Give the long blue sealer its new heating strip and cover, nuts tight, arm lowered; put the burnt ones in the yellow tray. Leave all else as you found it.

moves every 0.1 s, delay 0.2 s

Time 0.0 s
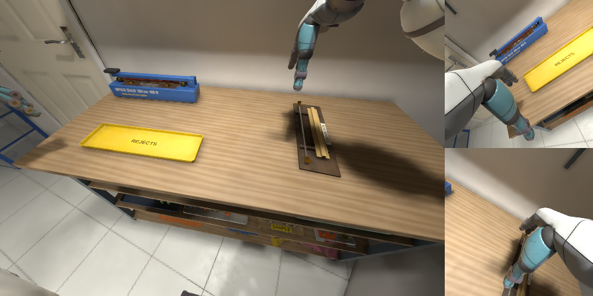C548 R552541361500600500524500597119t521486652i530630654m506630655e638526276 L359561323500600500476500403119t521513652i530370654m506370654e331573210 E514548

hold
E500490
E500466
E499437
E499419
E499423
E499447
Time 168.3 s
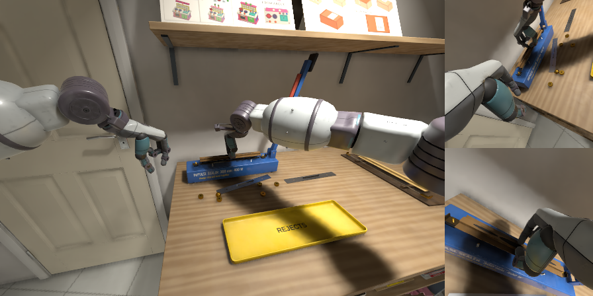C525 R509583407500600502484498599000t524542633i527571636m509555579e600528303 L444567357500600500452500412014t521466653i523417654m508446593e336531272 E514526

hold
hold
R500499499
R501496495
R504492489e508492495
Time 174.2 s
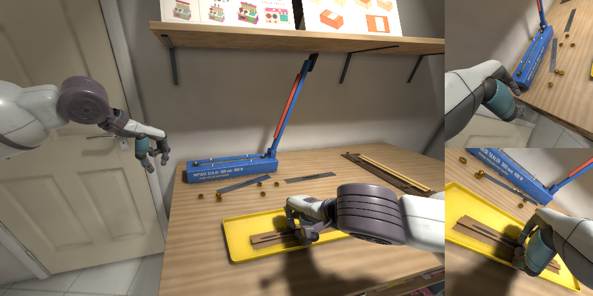C525 R557607326505600503489498599001t524542633i528571636m509556578e658540241 L444567357500600500452500412014t521466653i523417654m508446593e336531272 E514526

Rt500495500i500504500
Rt500495500
Rt501495500
hold
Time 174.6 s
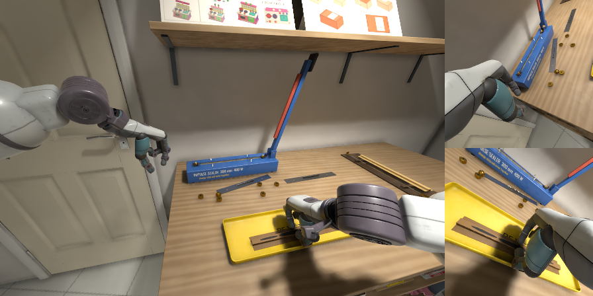C525 R557607326505600503489498599007t524538633i528575636m509556578e658540241 L444567357500600500452500412014t521466653i523417654m508446593e336531272 E514526

R500497500
R500491500t500499501
R499482502t500501501i500501500m500500502
R497472505t499503500i499502500m500499507
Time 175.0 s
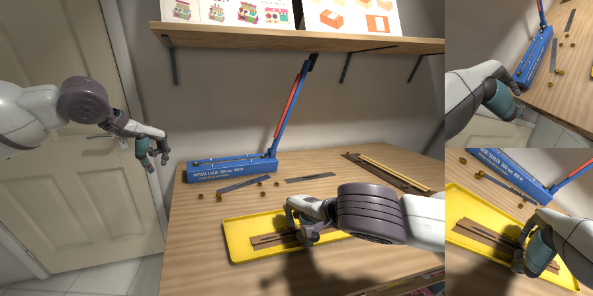C525 R557606326505600503489498599011t525535633i528575636m509556578e658539241 L444567357500600500452500412014t521466653i523417654m508446593e336531272 E514526

R495463510t499504500m500498509e494480509
R491456516t499504499m500499509e493476514
R486456523m500500507e487475523
R481464533499499501500m500500505e483481531
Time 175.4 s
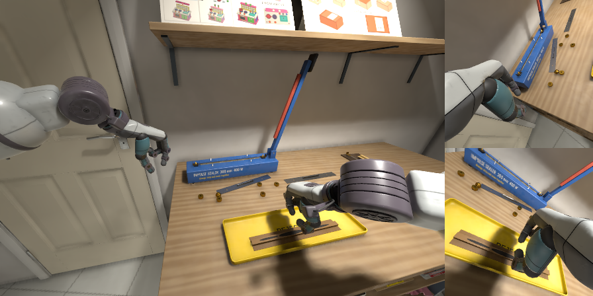C525 R555591330505600503489497599007t524538634i527577636m509554587e656532244 L444566357500600500452500412014t521466653i523417654m508446593e336531272 E514526

R476474542500499501500m500500503e478485539
R474491546500500501500e474493543
R472498549501500501500e473496542
R472500549e471499541
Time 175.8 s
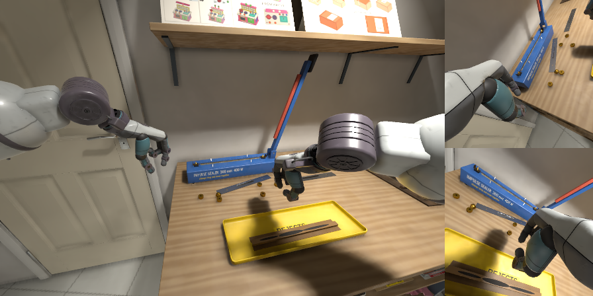C525 R545580346504600502488498599006t524540633i527577636m509554592e647526260 L444567357500600500452500412014t521466653i523417654m508446593e336531272 E514526

R472501549501499501500e468499540
R472501549
R473501549
R472502549502500501500
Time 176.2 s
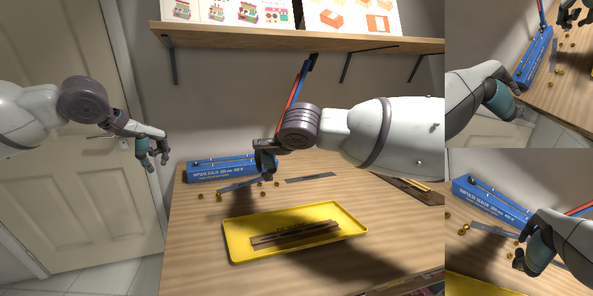C525 R533580367502600502487499599006t524540633i527577636m509554593e633525277 L444567357500600500452500412014t521466653i523417654m508446593e336531272 E514526

R472501550e463502533
R472502549e462501531
R473500548501499501500e461501529
R475502545
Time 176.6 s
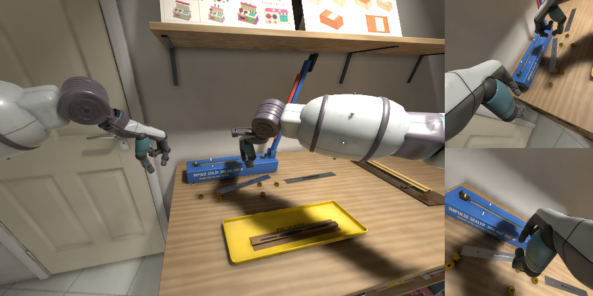C525 R521580388502600502487498599006t524540633i527577636m509554593e617526291 L444567357500600500452500412014t521466653i523417654m508446593e336531272 E514526

R479502540502500501500
R483509530
R489511521
R495512512
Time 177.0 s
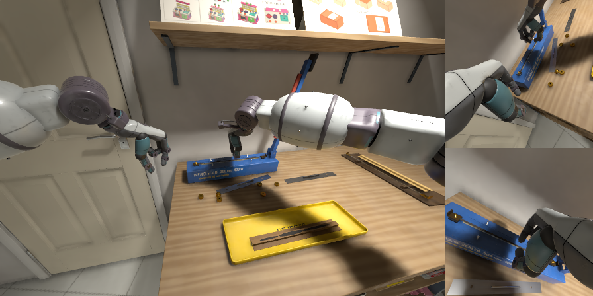C525 R511581404500600502486498599006t524540633i527577636m509554593e603528301 L444567357500600500452500412014t521466653i523417654m508446593e336531272 E514526

R498509505
R500505502
hold
hold
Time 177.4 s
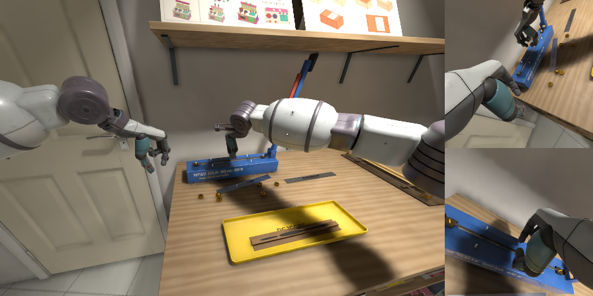C525 R510585408500600503487497599006t524540633i527577636m509554593e600531303 L444567357500600500452500412014t521466653i523417654m508446593e336531272 E514526

R500506500i500498499
R500512500501500501500i499499499e503505499
R500516500t500502500i500497499m500500499e503506499
R501515500t500501500i500499500m500500501e500506501
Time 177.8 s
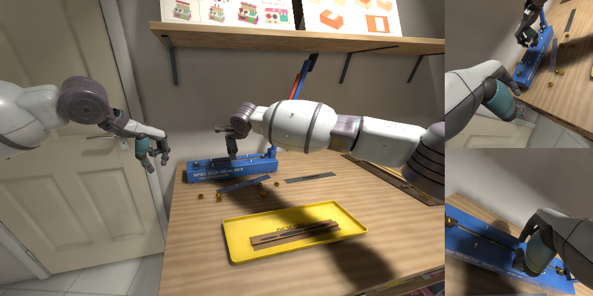C525 R510587408500600504487496599005t524540633i526576635m509554593e600532303 L444567357500600500452500412014t521466653i523417654m508446593e336531272 E514526

R500510500
R500505500t500503499i500498499m500500499
Rt500501500i500499500m500501500
hold
